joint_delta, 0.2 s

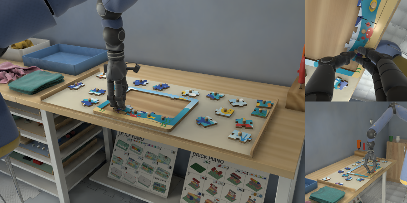R joints 114 23 -126 125 -57 4 -21, 594 -75 52, 0 0 -100, -89 -45 0, 2, tips 0 -14 176, 15 13 178, -15 8 177. Torso joints 605. Camera -133 -891 570, 67 60 -43, 65 -76 -4

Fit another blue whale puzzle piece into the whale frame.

R490502507498492493498498t500503499i500496499m500500500
